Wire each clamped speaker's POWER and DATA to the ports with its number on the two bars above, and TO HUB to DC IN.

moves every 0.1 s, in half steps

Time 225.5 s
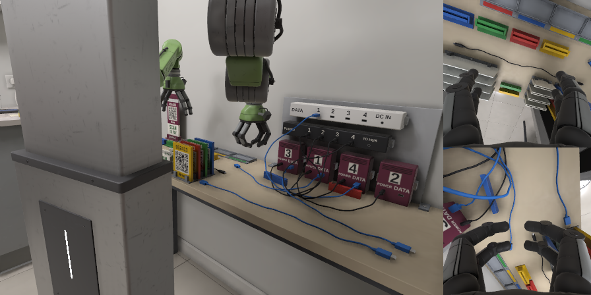C515 R530558481499600500414500448022t518481631i518519630m482519631r482482630e518498403 L451536550500600502589501454126t518574647i518426647m482426647r482574647e437502479

R440574521502448500500
R442580521502450502500
R450578522502460502500
R458570520502468502500
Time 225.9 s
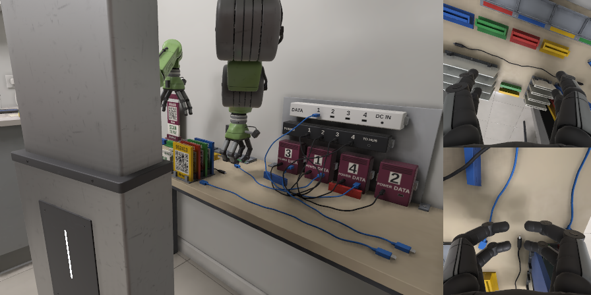C515 R518575486499600500436499423022t518481631i518519630m482519631r482482630e516502408 L451536550500600502589501454126t518574647i518426647m482426647r482574647e437502479

R469554515502478500500
R481536510502486500500
R490518503
R498508498502498500500
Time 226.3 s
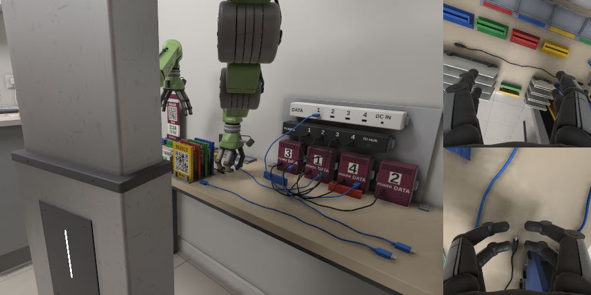C515 R513582488499600500444500417022t518481631i518519630m482519631r482482630e514503411 L451536550500600502589501454126t518574647i518426647m482426647r482574647e437502479

hold
hold
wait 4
R500498500
hold
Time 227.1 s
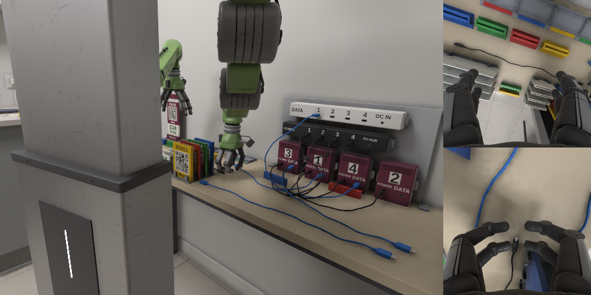C515 R513582488499600501444500417022t518481631i518519630m482519631r482482630e514503411 L451536550500600502589501454126t518574647i518426647m482426647r482574647e437502479

hold
hold
R498502500
R496502502500500502500
R493504507
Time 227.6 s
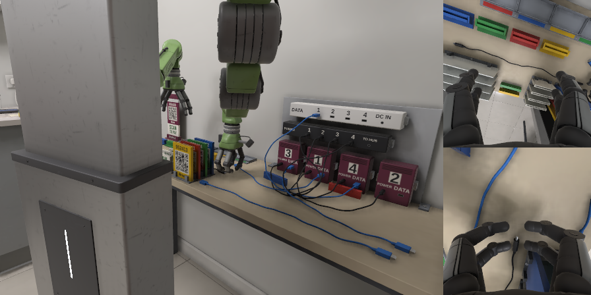C515 R513583489499600501444500417022t518481631i518519630m482519631r482482630e514503412 L451536550500600502589501454126t518574647i518426647m482426647r482574647e437502479

R491506509500502502500
R491504509
R494504505
R494508503
